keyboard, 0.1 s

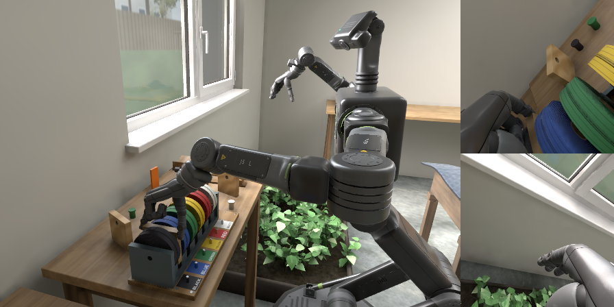R 254 229 1491, 0 100 0, -75 0 66, 96, tips 15 -12 123, 21 106 124, 4 106 125, -13 107 122, -28 104 102. L -157 408 623, -13 97 -22, 95 6 -30, 59, tips 16 2 125, 15 -98 126, 7 -45 63, -10 -43 56, -21 -38 54. Base. Camera 534, 0 33 94, 100 -1 0

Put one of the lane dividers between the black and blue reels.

L> f2 x15
